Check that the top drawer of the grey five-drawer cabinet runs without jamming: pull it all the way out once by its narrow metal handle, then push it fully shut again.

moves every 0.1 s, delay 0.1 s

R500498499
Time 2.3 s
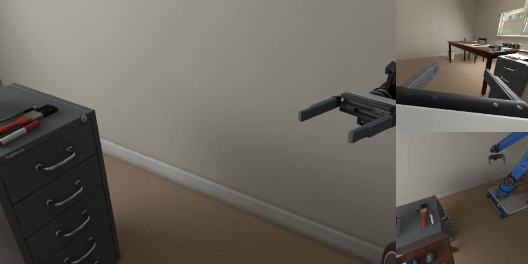C530 R568588409413508451452511587128

R497499499501500500500
R491501500502501499500
R481504503505502497500
R469507506508503496500
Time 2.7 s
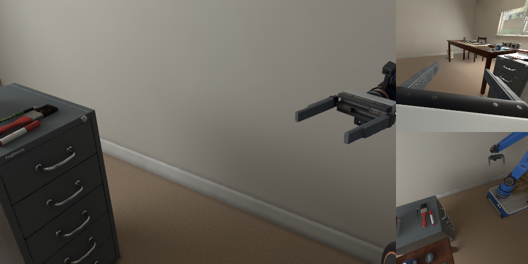C530 R565589410413510452453510588128

R458510508510503494500
R451511510512503492491
R448511511513504492500
R447511511512504491488
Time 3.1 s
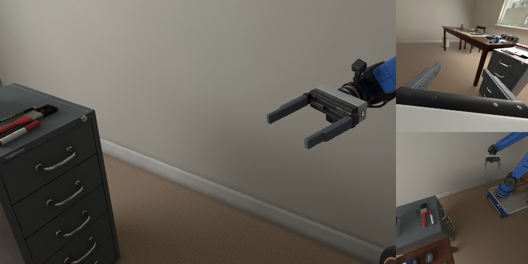C530 R546594414413525457456501590119

R447511511512504490500
R447511511512503490489
R447510511512503490500
R447510512512503490488
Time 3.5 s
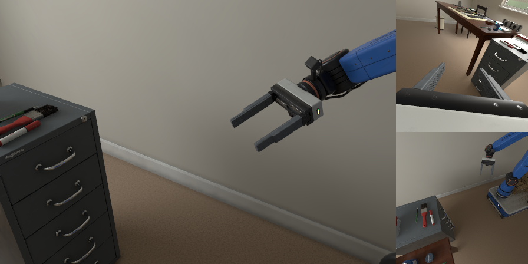C530 R522599419417544466458492590096

R448509511512502490500
R448510511511501489489
R447509511511501489500
R447509511511501489488
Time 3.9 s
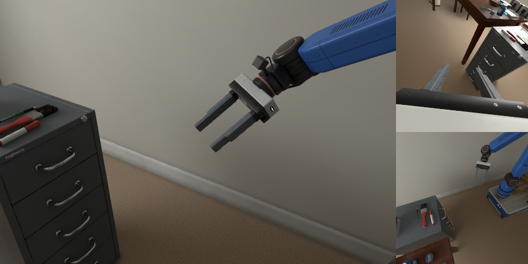C530 R500604424425562476457484589073

R448508511511500489500
R448508511510500489489
R447508511510499489500
R447508511510498489488
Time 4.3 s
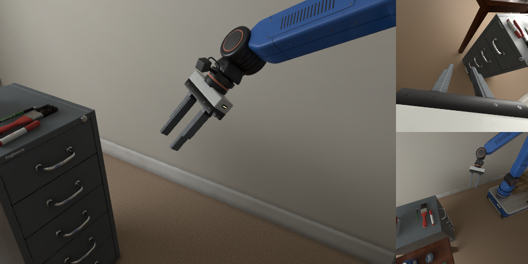C530 R477609429438577486454478586050

R448508511511498491500
R447508511513497494490
R446507512514495498500
R446508512514494500500
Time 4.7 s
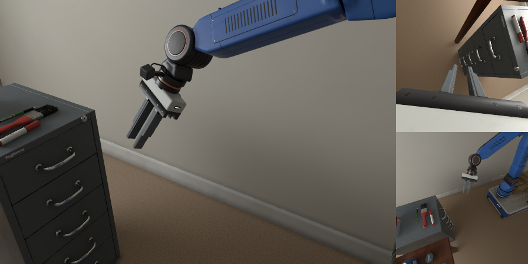C530 R454613435449586497447470579028

R447508512514494500500
R447509512515495499500
R448511513515494498500
R448513513514494497500
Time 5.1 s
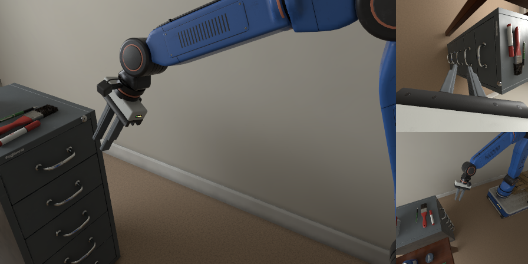C530 R430618440450586511439456566028

R451515514513495497500
R456516513512495497500
R466516512510495497500
R475516509508496497500
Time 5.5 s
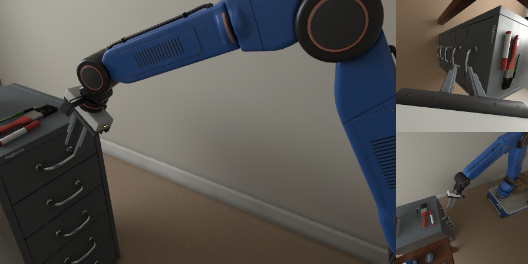C530 R410625446454586523431450552028

R484513507506498498500
R491509505504499499500
R496503502
R499500500501499500500
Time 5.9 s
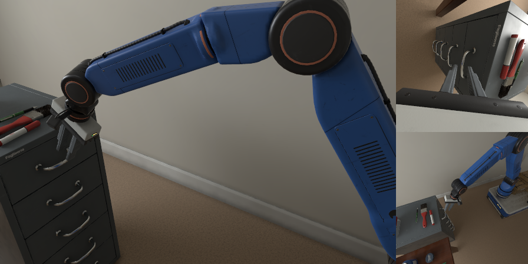C530 R404631449456586528428448546028

hold
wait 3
R501497500
R502496500
hold
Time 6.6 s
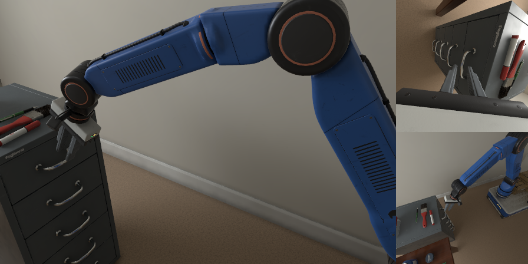C530 R403631449456585528428448546028

R501497499
hold
hold
R499501501
R497505503
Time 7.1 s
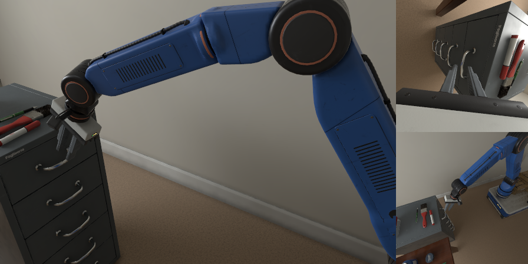C530 R404631449456585528428448546028

R494513507500501500500
R491519509
R489523509
R488521508
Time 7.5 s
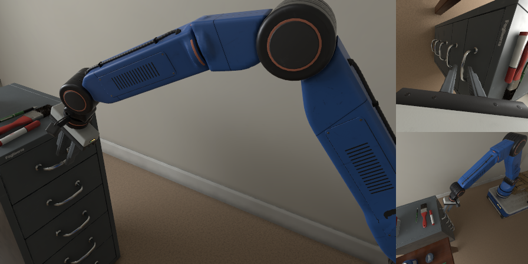C530 R401638452457586528428448546028

R490518507
R493514505
R495509503
R497504501
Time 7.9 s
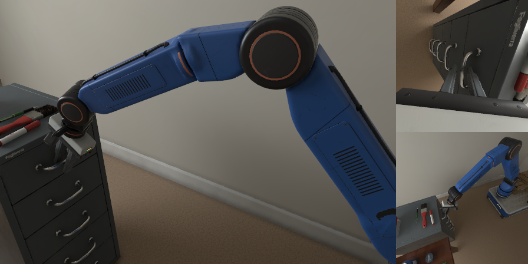C530 R397647455457586528428448546028

R499500500
hold
R500498500500500500472
hold
hold
